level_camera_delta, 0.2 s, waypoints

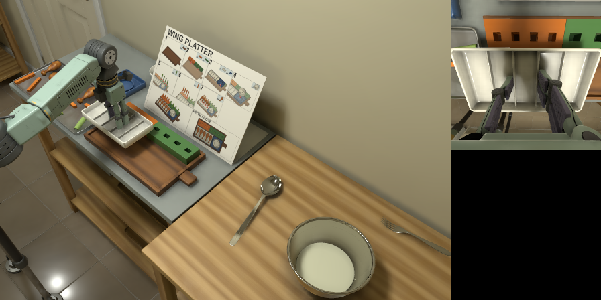R -348 942 1010, -1 100 1, 75 1 -66, 45. Base. Camera 1035, 0 74 68, 100 0 0

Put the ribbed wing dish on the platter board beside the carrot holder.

R513506472500500500490 B500500500
